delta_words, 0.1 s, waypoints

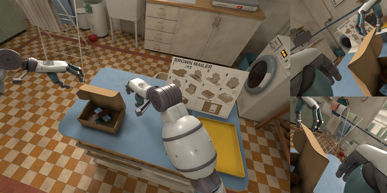R -32 533 407, -19 96 22, -50 -29 82, 56, tips 21 20 153, 30 96 155, 6 97 154. L -356 531 496, 28 95 10, -84 30 -45, 56, tips 21 -20 153, 30 -96 155, 6 -97 155. Base. Camera 730, 4 79 61, 100 -5 0

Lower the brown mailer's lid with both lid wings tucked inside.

R left 24 away 10 tipaway 0 close 1t500501500i500500500m500499500 L right 18 near 6 ccw 1 open 1t500500500i500500500 B500500500
